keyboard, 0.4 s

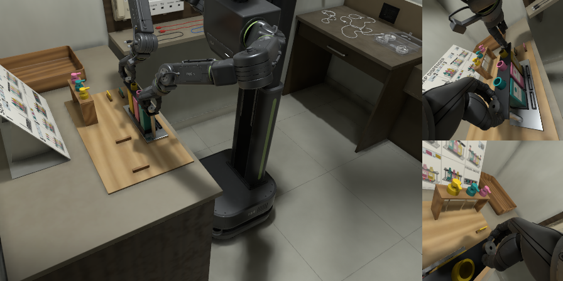R -295 743 1196, 0 100 0, -83 0 56, 23, tips 12 21 104, 20 57 105, 4 56 105, -9 36 47, -18 35 43. L -179 746 1003, 1 100 0, 92 0 -38, 23, tips 14 -21 104, 20 -57 105, 5 -57 105, -8 -35 49, -19 -35 45. Base. Camera 1698, 3 66 75, 100 -4 0

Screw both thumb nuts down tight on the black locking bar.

R> d1 s2 q39 z11 thumb 0 -6 0 index 0 6 0 middle 0 6 0 ring 0 -1 5 little 0 -2 4 L> d1 s1 q32 z7 thumb 0 3 0 index 0 -4 0 middle 0 -2 0
